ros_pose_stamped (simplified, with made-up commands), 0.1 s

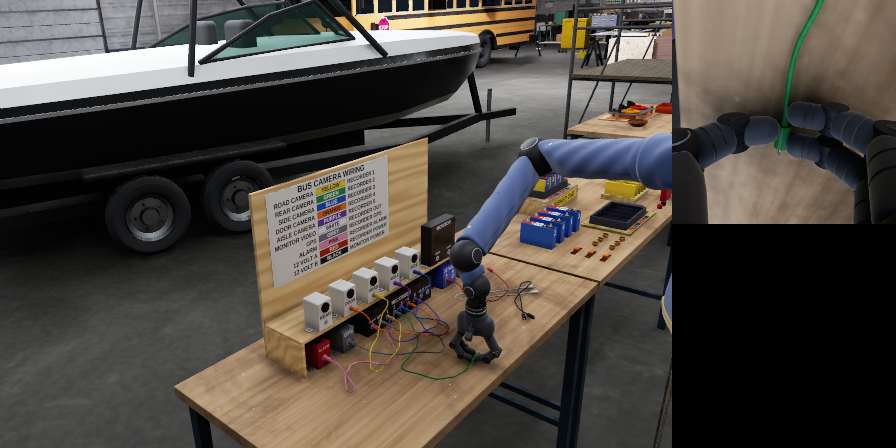R 574 -388 7, -1 -14 -99, 96 -29 3, 5, tips 0 -15 158, 15 11 159, -15 13 160. Base. Camera 553 1134 1012, 26 -90 -35, -97 -26 -5
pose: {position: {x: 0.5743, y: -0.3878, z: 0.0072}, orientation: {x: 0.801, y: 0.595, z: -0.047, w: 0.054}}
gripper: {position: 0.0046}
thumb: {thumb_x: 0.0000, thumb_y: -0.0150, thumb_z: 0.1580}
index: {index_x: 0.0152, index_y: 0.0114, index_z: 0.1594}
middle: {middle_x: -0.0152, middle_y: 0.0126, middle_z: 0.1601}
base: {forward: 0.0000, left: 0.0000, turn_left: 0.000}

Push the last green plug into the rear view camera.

pose: {position: {x: 0.5740, y: -0.3885, z: 0.0253}, orientation: {x: 0.801, y: 0.595, z: -0.048, w: 0.054}}
gripper: {position: 0.0000}
thumb: {thumb_x: 0.0000, thumb_y: -0.0086, thumb_z: 0.1550}
index: {index_x: 0.0152, index_y: 0.0070, index_z: 0.1574}
middle: {middle_x: -0.0152, middle_y: 0.0070, middle_z: 0.1574}
base: {forward: 0.0001, left: 0.0000, turn_left: 0.000}
